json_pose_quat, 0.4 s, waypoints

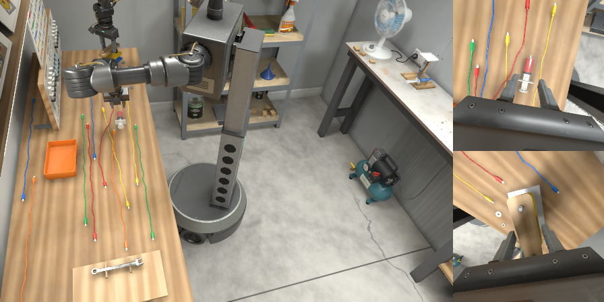R 625 -148 1045, 1 0 -100, 99 -17 0, 54. L 438 167 963, 16 -30 -94, -89 -46 0, 40. Base. Camera -222 1304 2050, 7 -68 -73, -97 -22 12
{"right": {"position": [0.625, -0.148, 1.045], "rotation": [0.001, 0.765, 0.644, 0.003], "gripper": 0.054}, "left": {"position": [0.438, 0.167, 0.963], "rotation": [0.089, 0.841, -0.513, 0.147], "gripper": 0.040}, "base": [0.000, 0.000, 0.000]}

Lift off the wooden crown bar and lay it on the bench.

{"right": {"position": [0.624, -0.148, 1.045], "rotation": [0.002, 0.766, 0.643, 0.002], "gripper": 0.030}, "left": {"position": [0.438, 0.166, 0.963]}}
